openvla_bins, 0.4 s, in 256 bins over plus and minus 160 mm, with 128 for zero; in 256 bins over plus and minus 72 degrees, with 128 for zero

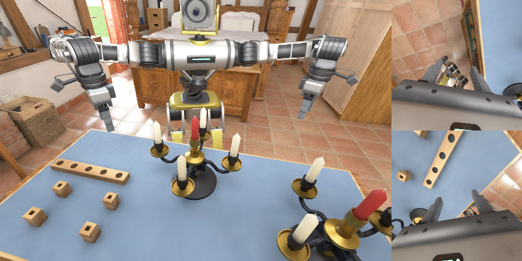R -281 -29 578, -1 81 59, -57 -49 66, 70. L 390 -69 654, -1 81 59, -67 43 -61, 67. Base. Camera 488, 1 -81 -59

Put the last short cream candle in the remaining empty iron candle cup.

126 128 131 127 127 128 162 128 128 128 128 128 128 155 128 128 128
